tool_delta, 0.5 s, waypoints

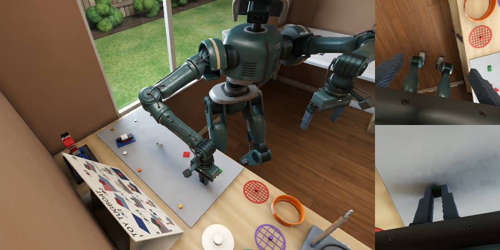R 41 771 475, 0 100 1, -75 -1 66, 15. L 433 486 518, 0 100 0, -96 0 -28, 110. Base. Camera 797, -3 68 73, 100 4 0

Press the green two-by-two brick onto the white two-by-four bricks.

R509570469502501506485 L500500500 B500500500
